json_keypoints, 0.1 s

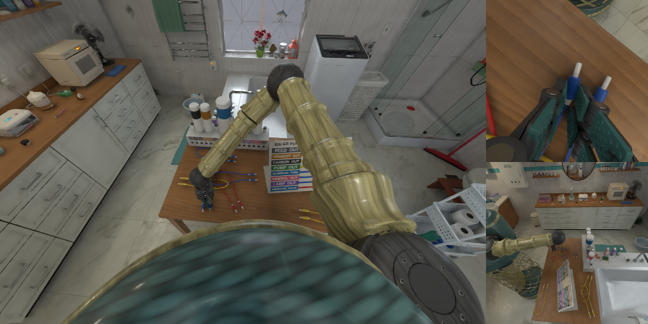R 545 31 823, -3 0 -100, 8 100 0, 12. Base. Head -18 52. Camera 122 -24 1659, 59 -19 -79, -31 -95 0
{"arm": {"points": [547.8, 31.0, 943.4, 543.2, 14.5, 823.6, 545.9, 46.8, 823.4]}, "base": [0.0, 0.0, 0.000], "head": [-0.312, 0.908]}

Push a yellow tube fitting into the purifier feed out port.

{"arm": {"points": [555.0, 45.5, 969.3, 550.7, 35.0, 849.4, 552.4, 55.1, 849.2]}, "base": [0.1, 0.0, 0.000]}
